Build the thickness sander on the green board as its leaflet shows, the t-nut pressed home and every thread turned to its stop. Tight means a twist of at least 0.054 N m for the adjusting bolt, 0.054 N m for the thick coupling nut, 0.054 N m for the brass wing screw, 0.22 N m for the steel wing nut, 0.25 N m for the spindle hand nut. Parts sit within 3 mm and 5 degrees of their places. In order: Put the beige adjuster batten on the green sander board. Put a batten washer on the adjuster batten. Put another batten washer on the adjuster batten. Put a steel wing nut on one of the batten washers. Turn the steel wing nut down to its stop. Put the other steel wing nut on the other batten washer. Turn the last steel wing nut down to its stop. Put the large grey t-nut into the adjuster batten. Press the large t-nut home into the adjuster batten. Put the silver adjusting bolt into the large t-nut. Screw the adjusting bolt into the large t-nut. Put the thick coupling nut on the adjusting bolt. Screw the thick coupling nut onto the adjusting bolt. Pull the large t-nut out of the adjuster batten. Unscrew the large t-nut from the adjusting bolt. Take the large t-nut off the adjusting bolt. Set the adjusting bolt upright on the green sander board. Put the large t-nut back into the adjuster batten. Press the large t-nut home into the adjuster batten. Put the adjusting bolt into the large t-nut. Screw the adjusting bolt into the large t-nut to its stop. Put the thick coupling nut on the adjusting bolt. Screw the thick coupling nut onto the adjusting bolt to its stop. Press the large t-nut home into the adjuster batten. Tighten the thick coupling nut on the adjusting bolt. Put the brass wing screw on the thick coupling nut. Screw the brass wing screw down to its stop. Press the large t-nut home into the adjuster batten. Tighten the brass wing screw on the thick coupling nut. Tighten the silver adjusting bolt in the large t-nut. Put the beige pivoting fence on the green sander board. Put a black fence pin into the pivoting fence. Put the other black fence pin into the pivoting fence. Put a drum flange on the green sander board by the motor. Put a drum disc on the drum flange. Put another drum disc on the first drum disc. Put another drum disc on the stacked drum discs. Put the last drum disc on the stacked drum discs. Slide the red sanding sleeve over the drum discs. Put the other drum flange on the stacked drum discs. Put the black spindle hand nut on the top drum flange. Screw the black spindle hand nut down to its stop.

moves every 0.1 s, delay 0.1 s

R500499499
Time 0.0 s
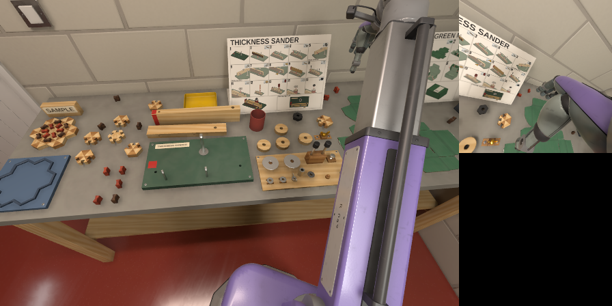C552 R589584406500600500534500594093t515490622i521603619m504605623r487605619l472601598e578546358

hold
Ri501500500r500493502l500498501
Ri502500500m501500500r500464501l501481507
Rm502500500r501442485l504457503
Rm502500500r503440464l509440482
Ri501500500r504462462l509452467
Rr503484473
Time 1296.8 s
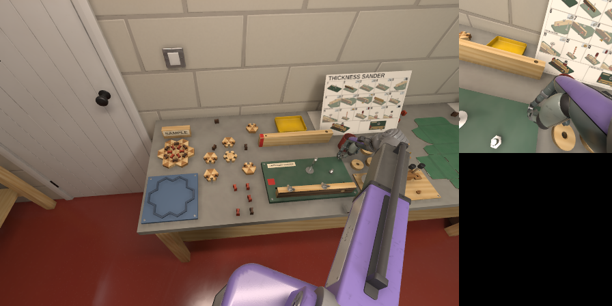C552 R620692394458590487510519598000t515540623i516563622m507535580r492530571l483531563e625638353

R499505497507495526500
R499506497507495526500
R499507497507495526500
R499508497507495525500
R499510498506496521500t501506498
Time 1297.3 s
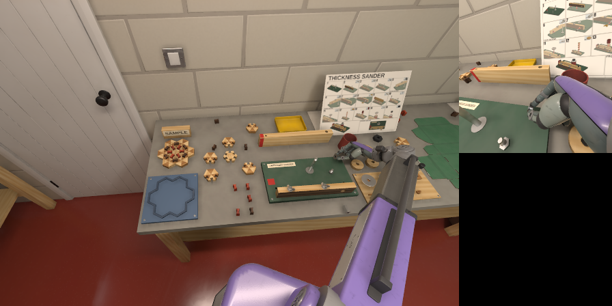C552 R619693393424565492496507600000t515540623i516563622m507535580r492530571l483531563e642654351

R498513498504497516500
R498512499502499509500
R499508499
R500504499500500501500
R500503499
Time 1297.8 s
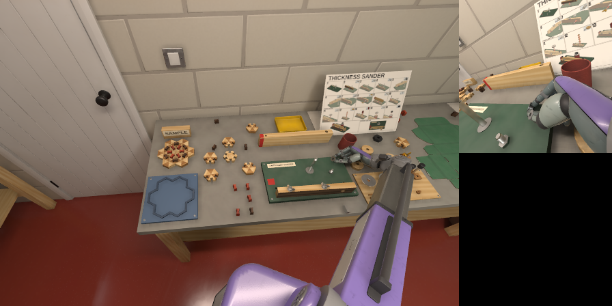C552 R618698393414550493492500600000t516540623i516563622m507535580r492530571l483531563e649668351

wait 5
R499499499
hold
hold
R499499500
hold
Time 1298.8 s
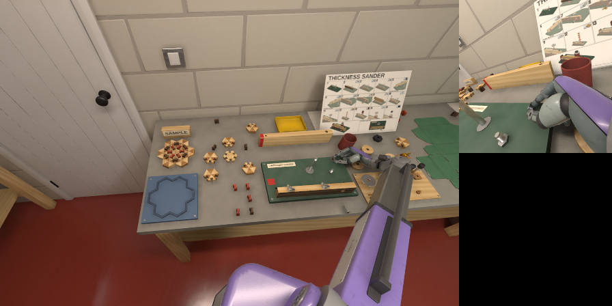C552 R618699393414550493492500600000t516540622i516563622m507535580r492530571l483531563e649669351

hold
Rt499503499i500498500r500500499
Rt501500500i500501500m500500501r500500501l499500500
Rt500499500m500500501r499500500l499500500
Rt500499500m500500499r500500499l501500500
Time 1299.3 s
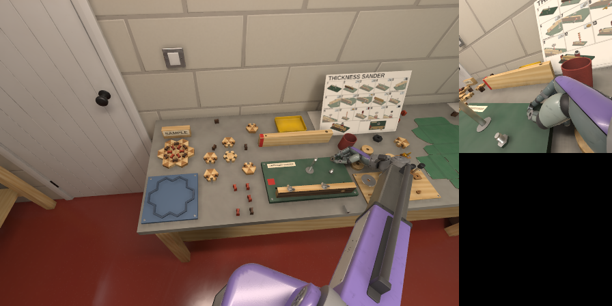C552 R618699393414550493492500600000t516539623i516564623m507535581r492530571l482531563e649669351

Rt499499500i500501500m500500499r500500499l501500500
Rt500499500
Rt500495500i500505500r500500501l500500501
Rt499488499i499511500m500500503r500501503l500500503
Rt499486499i499511500m500501505l500501506
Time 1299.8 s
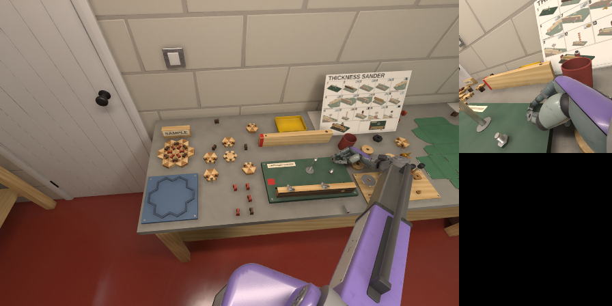C552 R618699393414550493492500600000t516536623i516567623m507535580r492530572l482531563e649669351

Rm500501505r500501503l500501506
Ri500502500r500501503l500502505
Rm499501502r500501503l500501502
Ri500498500l500501502
hold
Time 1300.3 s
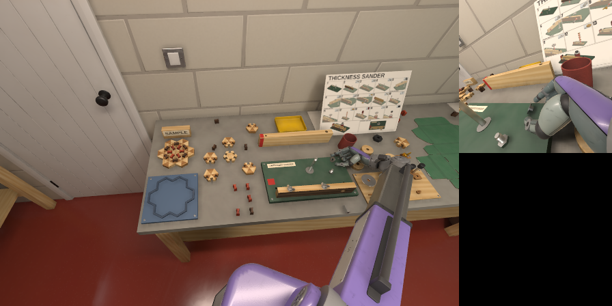C552 R618699393414550493492500600017t515524622i515575623m506536586r492532578l482532570e649669351

Ri500497500
R500496499t500503500i500494500
R500491499t500501500i500495500
R500486499t500505499i500493499m500499499r500499498l501500499
R500484499t500507499i501493499m501498496r500499496l501499496
R499482498498502496500t500501501i500499500m500500501r499500500l500500501
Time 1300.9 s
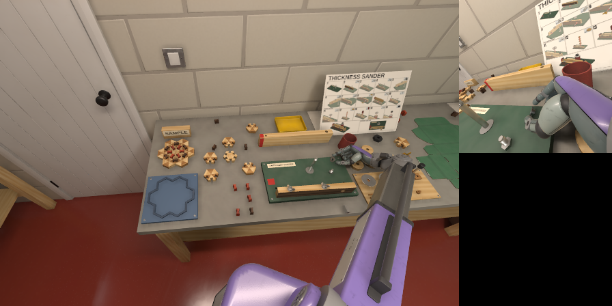C552 R618695393414550493492500600009t515527621i515567623m506536586r492531577l482532570e649667351

R496481497493506490500t500499500i500499500m500500501r500500501l500500501
R493482495487511482500t500502499i500497499m500499498r500499498l501500499
R491486494481516475500t500499500i500502500m500501501r500500501l501501501
R490490493477518470500
R489493493475520468500i500502500
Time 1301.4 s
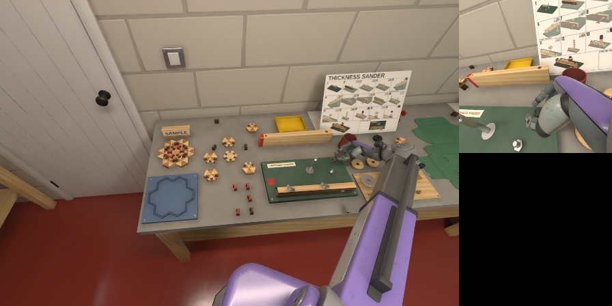C552 R616689391429570494512521597006t515529621i516565622m506536585r491531577l482532569e638648348

R489495494475520467500i499500500m500500501
R489496494475520466500i500499500l500500501
R489496495475520466500
R488497495475520466500i500501500r500500499
R488499496474520465500
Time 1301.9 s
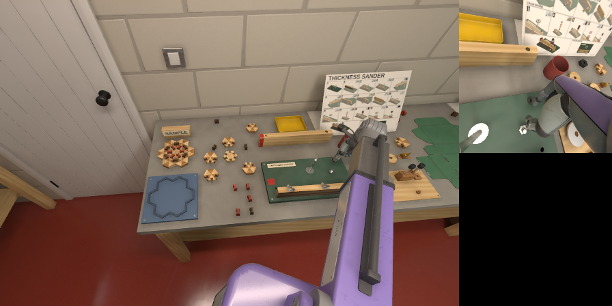C552 R612688387470592475560539570009t515527622i516566623m506536587r491531579l482532571e605629354

R489501496473520465500
R490502496473520465500i500499500
R491504496474520466500
R492507494477518469500
R494512492481515475500i500501500
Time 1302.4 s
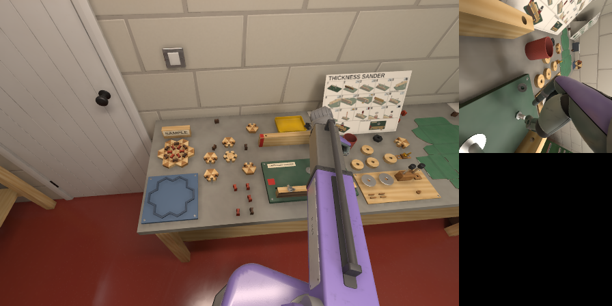C552 R608688384506579440595515529009t515527622i515566622m506536587r491531578l482532571e577636376

R496511492487509485500
R499507495493504493500
Ri500502500
hold
hold
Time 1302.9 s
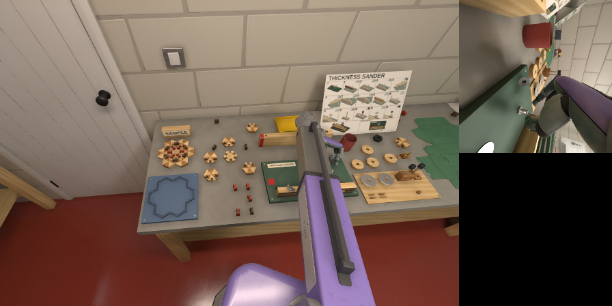C552 R607691381513567427599499517010t515527622i516568622m506536587r491531578l482532571e569650386

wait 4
R501499498
hold
hold
hold
R501504496500502501500
R501509493500504501500
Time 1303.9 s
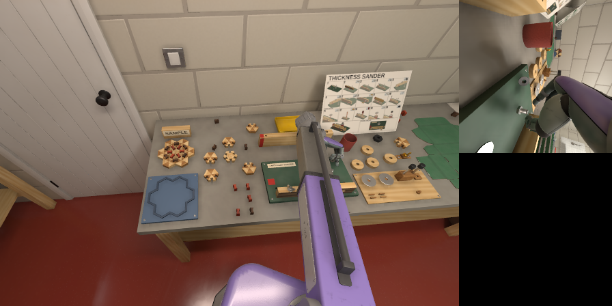C552 R607692381513567427599500517010t515527622i516568622m506536587r491531578l482532571e570650386

R501512491500505500500
R501510492500504500500
R501507494500503500500
R501504496500502500500
R500502497
